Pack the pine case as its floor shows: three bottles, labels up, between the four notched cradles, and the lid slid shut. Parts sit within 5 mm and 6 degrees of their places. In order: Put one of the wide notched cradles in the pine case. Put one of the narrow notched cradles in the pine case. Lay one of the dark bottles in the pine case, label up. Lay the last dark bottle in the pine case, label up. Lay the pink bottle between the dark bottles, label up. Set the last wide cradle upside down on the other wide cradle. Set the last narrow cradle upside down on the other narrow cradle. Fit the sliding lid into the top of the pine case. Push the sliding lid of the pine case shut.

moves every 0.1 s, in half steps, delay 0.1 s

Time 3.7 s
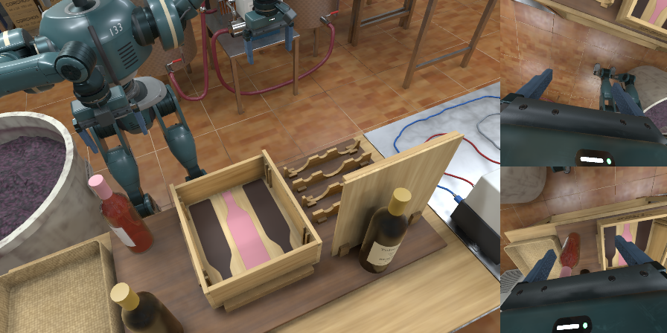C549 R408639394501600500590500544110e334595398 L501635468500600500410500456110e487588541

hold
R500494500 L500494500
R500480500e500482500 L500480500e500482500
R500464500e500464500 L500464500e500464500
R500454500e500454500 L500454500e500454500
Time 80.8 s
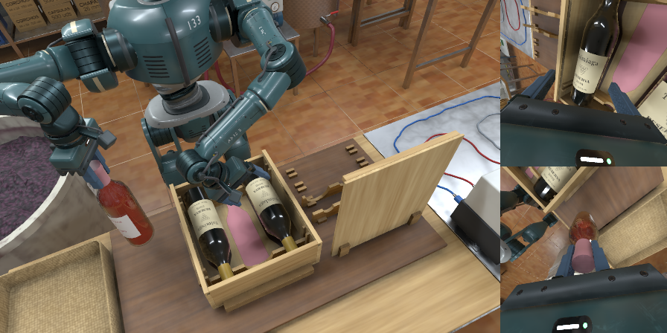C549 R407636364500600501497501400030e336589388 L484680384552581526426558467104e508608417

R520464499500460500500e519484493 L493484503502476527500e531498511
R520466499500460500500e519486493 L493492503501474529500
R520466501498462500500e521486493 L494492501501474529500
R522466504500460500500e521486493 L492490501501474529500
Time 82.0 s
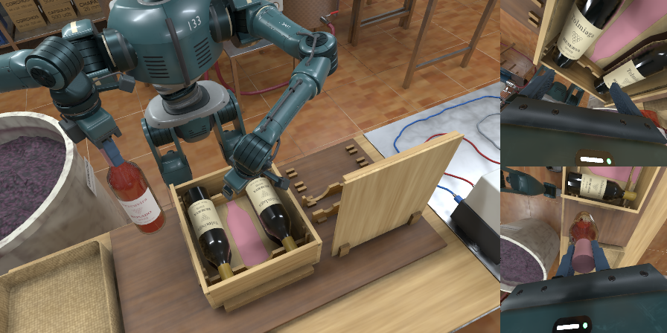C549 R421619363500600500578500437030e352581382 L479670384475589538434513426104e531612428

R531482507500460502500e530490493 L492486497501474529500
R533484508500460500500e530492493 L494486497503474531500
R533488508500460500500e530494493 L494486497503474531500
R533490508500460500500e532496493 L492486497501474529500
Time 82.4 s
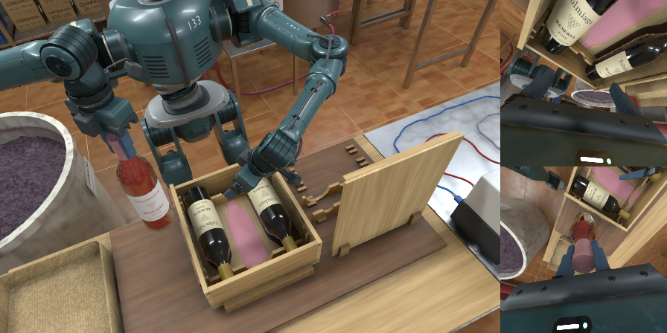C549 R427617364499600500591501459030e357580381 L477668383453582533446503416104e536616433

R533490508500462502500e532496493 L492484497501474529500
R533492510500462502500e532496493 L494482497501474529500
R533494510500460502500e529498495 L496484497501474529500
R535494510500460500500e531498495 L494484497501474531500
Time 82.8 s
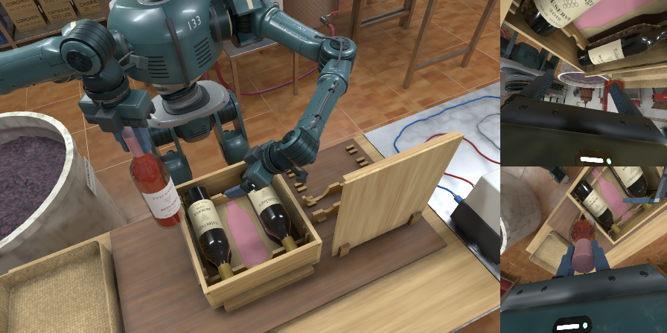C549 R434616365499600499599501487030e364580379 L476664382432569523463495407104e543621439

R535494508500460500500e531498495 L495482495501474531500
R533492510500460500500e531496497 L497482493501474529500
R531492509500460500500e531500497 L497484495501474529500
R533494510500460502500e533500497 L497482495501474531500
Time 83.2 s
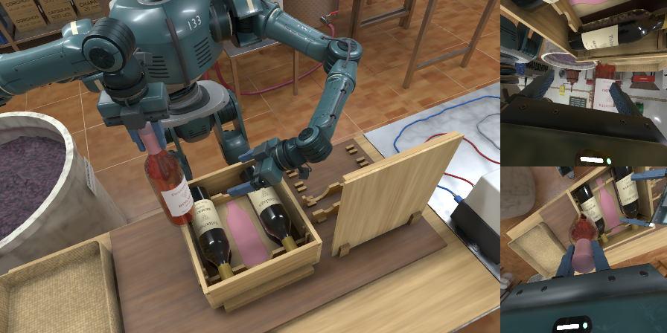C549 R442617367499600499598501520030e372580378 L475661381414551507486490401104e549629449

R533494508500460502500e533500497 L499482496501474531500
R533492508500462500500e531500497 L499482494501474529500
R533492510500462500500e529498499 L499482494501474529500e507546540
R533494510500460500500e527486507 L501482494501474529500e501558543
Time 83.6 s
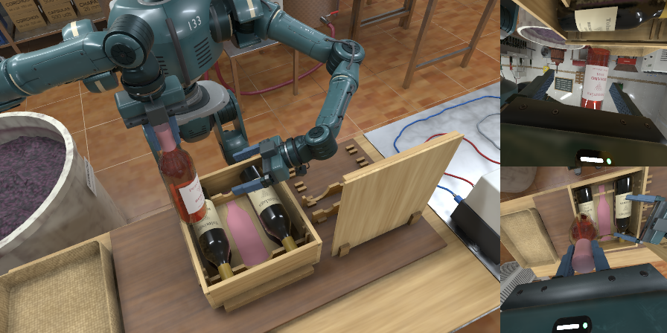C549 R449617368499600499588501547030e379580377 L475657379406531490507491401104e551636457

R533494510500460500500e527482509 L501484494501474529500e497560544
R533492508500460500500e527488507 L501482494501474529500e493558543
R529492507500462500500e528498503 L501482496501476529500e487558538
R525494506500468500500e526502502 L503486496500478524500e486552534
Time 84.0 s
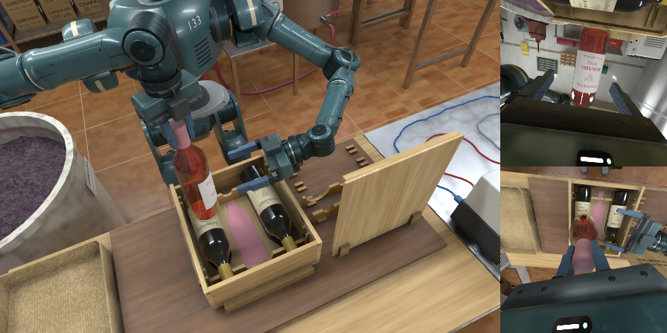C549 R456617370499600499573501568030e383579378 L475654378404514474525495403104e551645464

R521494506500476500500e520500501 L503488496501484518500e485540526
R515492505500484500500e514498502 L500492498500490512500e487528516
R508492503500490500500e506498501 L500494500499494506500e493516507
Re502498502 L498498500
